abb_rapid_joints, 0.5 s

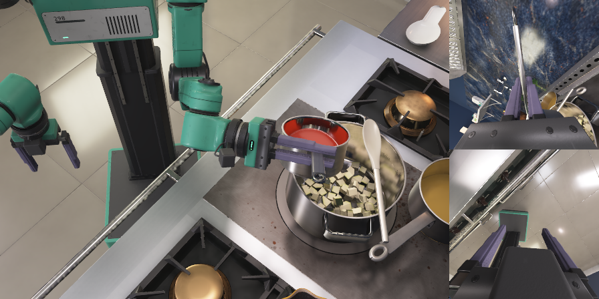R joints 70 50 -72 110 -101 97 -123, 377 -120 146, 0 0 -100, 0 -100 0, 80. L joints 23 -4 6 114 102 62 -14, 544 411 357, 40 91 12, 57 -15 -81, 10. Torso joints 889. Camera 945 201 1012, -55 5 -83, 9 100 0
T_ROB_R: MoveAbsJ [69.9,50.5,-71.6,109.8,-101.1,96.6,-123.3], vmax, fine, tool0;
T_ROB_R: g_MoveTo 80.0;
T_ROB_L: MoveAbsJ [22.8,-4.1,5.7,114.3,102.3,62.2,-13.8], vmax, fine, tool0;
T_ROB_L: g_MoveTo 10.1;
Set_torso [889.5];

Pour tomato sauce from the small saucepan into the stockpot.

T_ROB_R: MoveAbsJ [69.9,50.8,-71.6,110.2,-101.0,96.5,-123.3], vmax, fine, tool0;
T_ROB_L: MoveAbsJ [23.5,0.2,16.5,112.2,107.4,54.8,-0.7], vmax, fine, tool0;
T_ROB_L: g_MoveTo 0.0;
